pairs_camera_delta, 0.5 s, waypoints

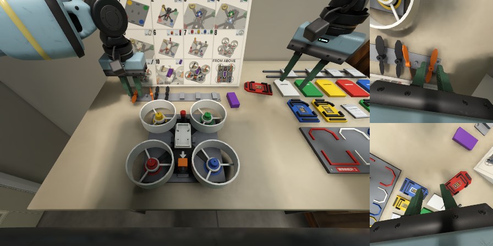R 303 -120 371, -1 62 79, -71 -56 43, 40. L -170 -106 452, 0 62 79, -100 0 0, 24. Base. Head 0 52. Camera 317, 0 -62 -79

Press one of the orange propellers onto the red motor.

L: position x=+0 y=-3 z=-3 rotation rx=+0.1 ry=+0.5 rz=+0.4 grip=-24 | base forward=+0 left=+0 turn_left=+0.0 | head pan=-0.7 tilt=+0.0
